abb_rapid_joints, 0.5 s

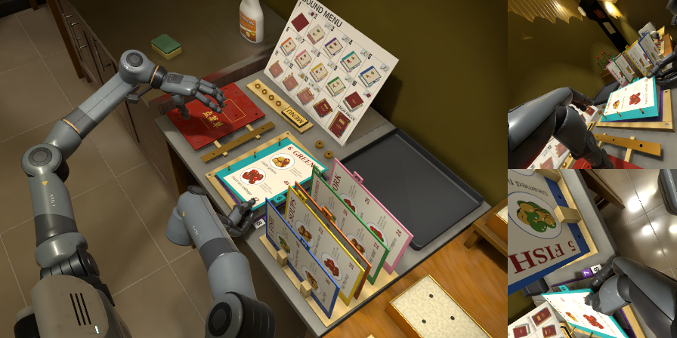R joints 127 11 -96 83 -109 66 78, 526 232 62, 92 39 -3, 9 -27 -96, 0, tips 17 40 123, 24 54 125, 6 53 124, -13 51 120. L joints 6 99 -8 62 -17 71 101, 535 530 145, 37 -32 -87, -65 58 -49, 96, tips 17 13 122, 29 -106 123, 6 -107 125, -18 -107 121. Torso joints 450. Base. Camera 222 -327 1042, 30 53 -79, 87 -49 -1
T_ROB_R: MoveAbsJ [126.6,11.1,-95.7,82.7,-109.2,65.8,78.1], vmax, fine, tool0;
T_ROB_R: g_MoveTo 0.0;
T_ROB_R: Set_thumb [17.2,40.1,123.0];
T_ROB_R: Set_index [24.1,53.8,124.5];
T_ROB_R: Set_middle [5.6,52.5,123.9];
T_ROB_R: Set_ring [-12.9,50.5,120.2];
T_ROB_L: MoveAbsJ [5.9,99.3,-8.0,62.1,-16.7,71.1,100.9], vmax, fine, tool0;
T_ROB_L: g_MoveTo 96.0;
T_ROB_L: Set_thumb [16.9,12.6,122.0];
T_ROB_L: Set_index [29.1,-106.0,123.5];
T_ROB_L: Set_middle [5.6,-106.9,124.6];
T_ROB_L: Set_ring [-18.0,-107.0,121.0];
Set_torso [450.4];
Set_base [0.0,0.0,0.0];

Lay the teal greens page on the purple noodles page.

T_ROB_R: MoveAbsJ [123.1,8.8,-92.7,72.8,-97.0,71.4,62.9], vmax, fine, tool0;
T_ROB_R: Set_thumb [24.0,77.4,101.4];
T_ROB_R: Set_index [22.1,30.4,111.9];
T_ROB_R: Set_middle [5.6,45.0,120.6];
T_ROB_R: Set_ring [-12.2,47.0,118.6];
T_ROB_L: MoveAbsJ [6.1,99.3,-8.2,62.1,-16.7,71.1,100.9], vmax, fine, tool0;
T_ROB_L: Set_thumb [16.8,12.6,122.0];
